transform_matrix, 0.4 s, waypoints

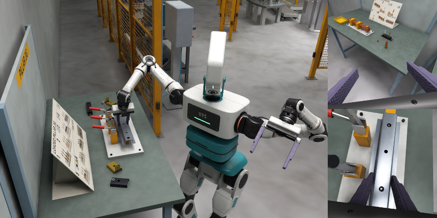R 237 -544 94, -21 -33 -92, -85 52 0, 45. L 264 416 350, 80 5 -60, 20 -96 19, 128. Base. Camera 1287 773 1130, -64 -59 -49, -68 73 1
right matrix: -0.481 -0.852 -0.205 0.237 -0.787 0.523 -0.326 -0.544 0.386 0.004 -0.923 0.094; gripper: 0.045
left matrix: 0.564 0.200 0.801 0.264 0.268 -0.962 0.052 0.416 0.781 0.185 -0.596 0.350; gripper: 0.128
base: 0.000 0.000 0.000

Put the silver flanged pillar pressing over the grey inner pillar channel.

right matrix: -0.481 -0.852 -0.206 0.237 -0.787 0.523 -0.327 -0.544 0.386 0.004 -0.922 0.076; gripper: 0.036
left matrix: 0.564 0.200 0.801 0.264 0.268 -0.962 0.051 0.416 0.781 0.186 -0.596 0.350
